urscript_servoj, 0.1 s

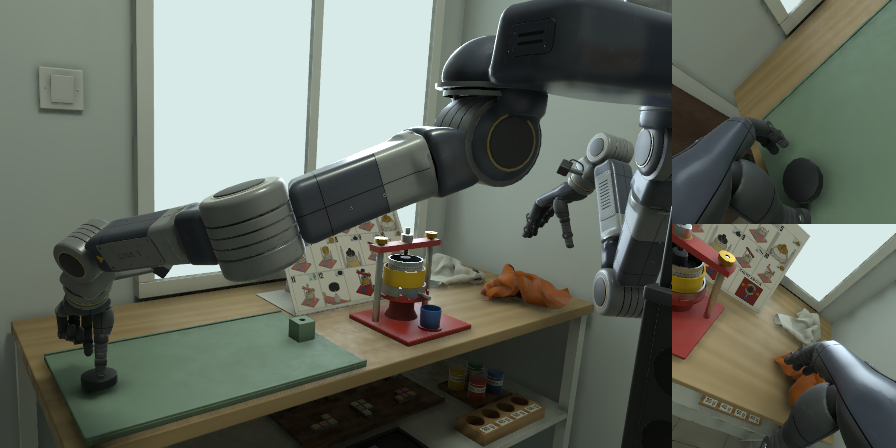R joints 37 28 -2 119 23 -113 -19, 416 -346 222, 0 0 -100, 100 1 0, 96, tips 15 -12 123, 21 106 124, 4 106 125, -13 107 122, -28 104 102. L joints 80 70 -93 47 103 -45 -45, 487 607 60, 0 0 -100, -100 1 0, 75, tips 15 -2 124, 24 -92 125, 6 -91 125, -10 -40 66, -21 -39 59. Torso joints 573. Base. Camera -409 696 452, 85 -49 -18, -49 -87 6
servoj([0.6414, 0.4801, -0.0381, 2.0811, 0.4055, -1.9755, -0.3364]) # right
rq_move(0) # right
set_thumb([0.015, -0.012, 0.123]) # right
set_index([0.021, 0.106, 0.124]) # right
set_middle([0.004, 0.106, 0.125]) # right
set_ring([-0.013, 0.107, 0.122]) # right
set_little([-0.028, 0.104, 0.102]) # right
servoj([1.3906, 1.2247, -1.6146, 0.8172, 1.8047, -0.7843, -0.7855]) # left
rq_move(57) # left
set_thumb([0.015, -0.002, 0.124]) # left
set_index([0.024, -0.092, 0.125]) # left
set_middle([0.006, -0.091, 0.125]) # left
set_ring([-0.010, -0.040, 0.066]) # left
set_little([-0.021, -0.039, 0.059]) # left
set_torso([0.573])
set_base([0.000, 0.000, 0.0000])

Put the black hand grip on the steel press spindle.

servoj([1.3871, 1.2149, -1.6120, 0.8089, 1.8033, -0.7801, -0.7939]) # left
set_thumb([0.016, -0.002, 0.124]) # left
set_index([0.024, -0.091, 0.125]) # left
